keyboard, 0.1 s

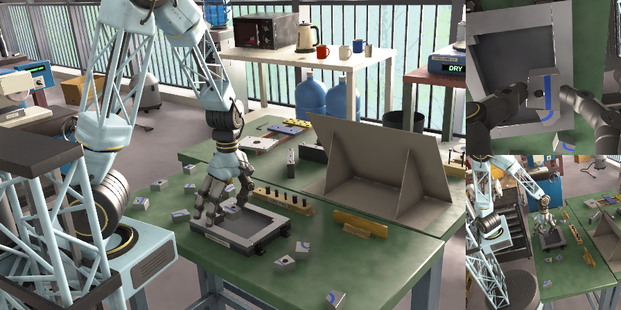R -65 665 1224, -3 100 -3, -81 -4 -58, 36, tips 0 -30 176, 30 95 176, 0 29 178, -30 97 176. Camera 767, -4 38 92, 100 9 0

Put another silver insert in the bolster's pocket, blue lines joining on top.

> a6 f2 w6 q1 x15
